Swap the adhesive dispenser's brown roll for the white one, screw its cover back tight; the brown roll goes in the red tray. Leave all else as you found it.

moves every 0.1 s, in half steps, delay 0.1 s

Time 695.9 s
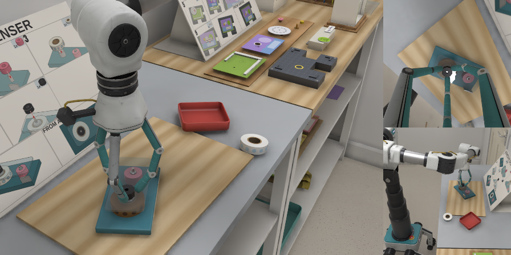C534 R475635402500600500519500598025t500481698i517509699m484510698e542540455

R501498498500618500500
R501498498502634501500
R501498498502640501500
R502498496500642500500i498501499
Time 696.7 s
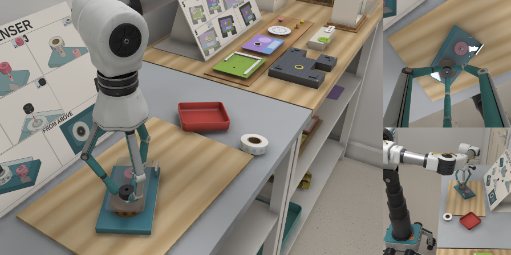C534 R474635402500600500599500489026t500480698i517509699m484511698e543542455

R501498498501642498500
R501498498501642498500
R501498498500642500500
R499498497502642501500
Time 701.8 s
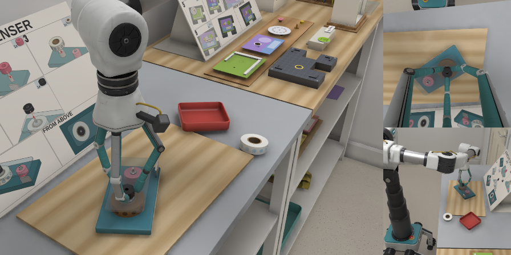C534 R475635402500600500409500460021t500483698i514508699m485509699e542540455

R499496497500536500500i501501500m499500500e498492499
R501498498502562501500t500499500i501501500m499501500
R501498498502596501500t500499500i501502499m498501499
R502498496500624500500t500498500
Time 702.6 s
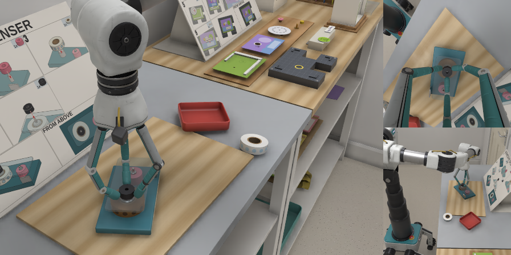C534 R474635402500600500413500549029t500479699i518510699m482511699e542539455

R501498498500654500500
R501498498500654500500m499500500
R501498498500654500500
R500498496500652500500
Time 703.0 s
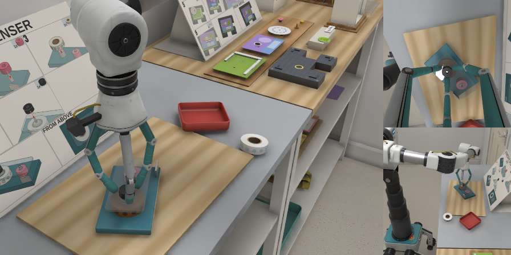C534 R474635402500600500483500599033t500478700i520512700m480512700e542540455

R500498496500652500500
R500498496500652500500
R501498498500654500500
R501498498500654500500
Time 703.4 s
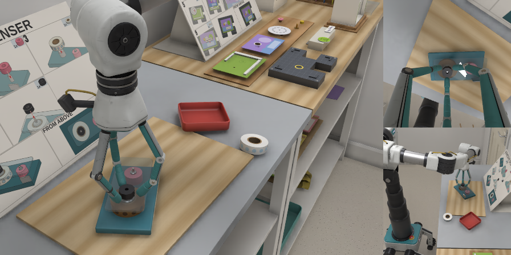C534 R474635401500600500565500576033t500478700i520512700m480511699e543541455

R501498498500654500500
R502498496501654498500
R502498496501654498500e497502496
R501498498501654498500
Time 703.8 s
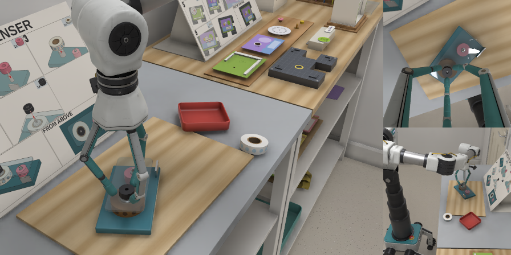C534 R474635402500600499600500498033t500478700i520512700m480511699e543542455

R499498497502652501500
R501498498502652501500
R502498496500652500500
R501498498500654500500
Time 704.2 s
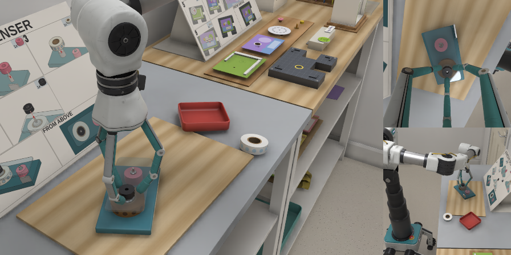C534 R474635402500600500562500421033t500478700i520512700m480511699e543542455

R499498497500654500500
R499498497500646500500
R502498496500604500500
R502498496500558500500
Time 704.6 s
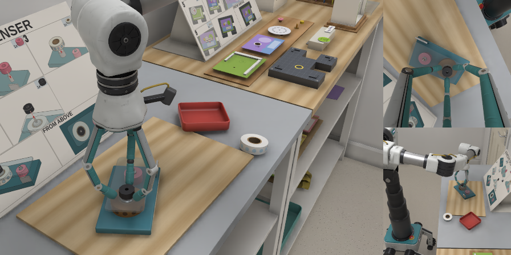C534 R474635402500600500479500402033t500478700i520512700m480511699e543544455

R501498498
hold
hold
hold
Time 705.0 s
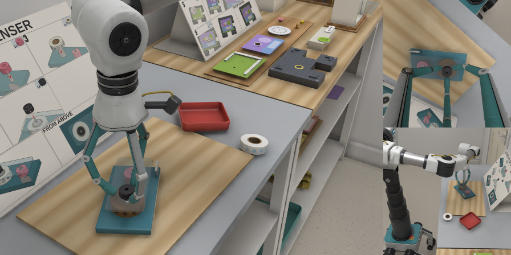C534 R474635402500600500455500411033t500478700i520512700m480511699e544544455

R501498498500494500500t500505500i495497500m504498500
R502498496500486500500
R502498496500472500500m504498500
R501498498500454500500t500503499i495497498m504498499
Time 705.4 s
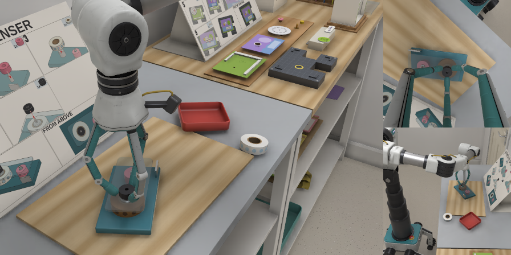C534 R474635402500600500459500409026t500481700i516510700m483510699e544544455

R499498497500422500500t500508497i491494496m508495497
R499498497500390500500t500509497i491494496m509495496
R499498497502370501500t500509497i491493496m510495496
R500498496502360501500t500509497i490493496m511494496
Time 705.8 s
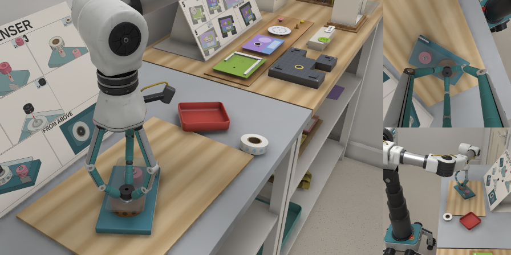C534 R474635402500600499505499400022t500482699i515509699m484509699e543544455

R500496496502358501500
R500496496500356500500m510494497
R500496496500356500500
R500496496500356500500
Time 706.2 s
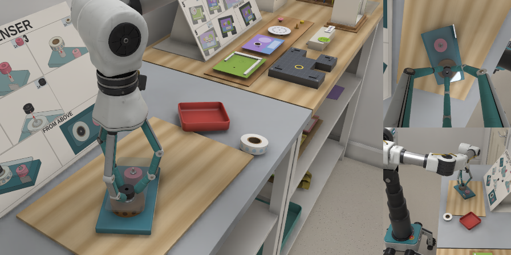C534 R474635402500600500576500435022t500482699i515509699m485509699e543543455

R502496496500356500500
R502498496500356500500
R502498496500356500500
R502496496500356500500
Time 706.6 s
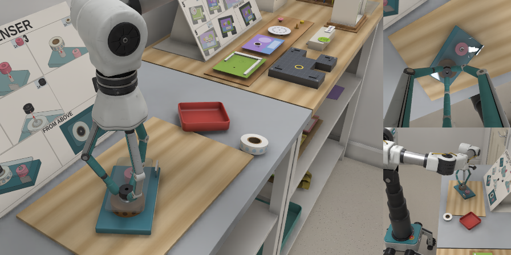C534 R474635402500600500599500512022t500482699i515509699m485509699e543542455

R502496496500356500500
R502496496500356500500t500511496i488492495m513493495
R502496496500356500500t500512496i486491495m514492495e496490498
R502496496500356500500t500508498i491493497m510494497
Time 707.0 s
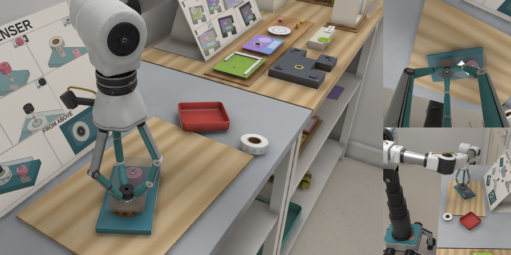C534 R474635402500600500558500582022t500483699i515509699m485509699e542541455

R501496498500356500500t500509498i490493496m510494496
R501496498500356500500t500508498
R501496498500356500500
R501496498500356500500
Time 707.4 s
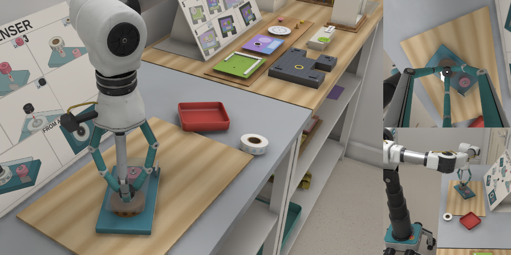C534 R474635401500600500479500598022t500482699i515509699m485509699e542540455

R501496498500356500500
R501496498500358500500
R501496498500358500500
R501496498500356500500
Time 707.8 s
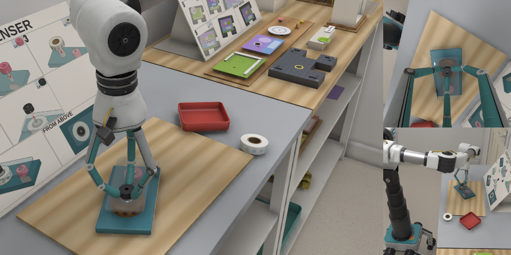C534 R474635401500600500414500551022t500482699i515509699m484509699e542539455

R501496498500356500500
R501496498500364500500
R501496498500402500500
R501496498500446500500
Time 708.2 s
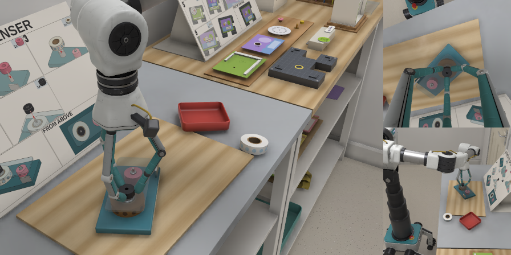C534 R474635401500600500404500473022t500482699i515509699m485509699e542539455

hold
hold
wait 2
R499498497500504500500t500504499i495497499m505497499
R499498497500514500500t500499500i499500500m500499500
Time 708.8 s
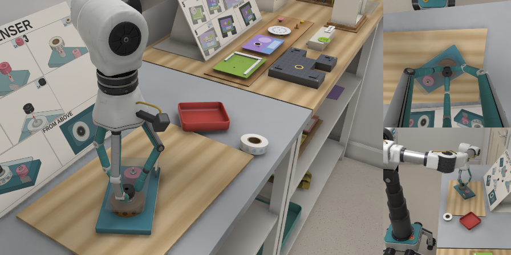C534 R474635402500600500409500459022t500482699i515509699m485509699e542539455

R501498498500536500500i501500500m499500500
R501498498500562500500t500499500i501501500m499501500
R501498498500596500500t500498500i501502500m498501500
R501498498500624500500i501502500m498501500
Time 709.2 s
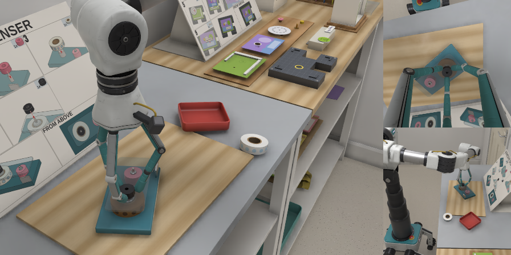C534 R474635402500600500403500476026t500481699i517509699m483509699e542539455

R501498498500642500500
R502498496500650500500t500499500i502501500m499501500e498496499
R502498496501652498500t500499500m499501500
R500498496501652498500t500499500
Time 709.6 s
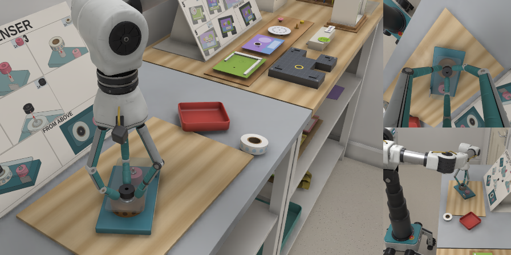C534 R474635402500600500413500549030t500478699i518511699m481511699e543540455

R501500498500652500500t500499500
R501500498502652501500i501500500m499500500
R501498498502652501500
R500498496500652500500
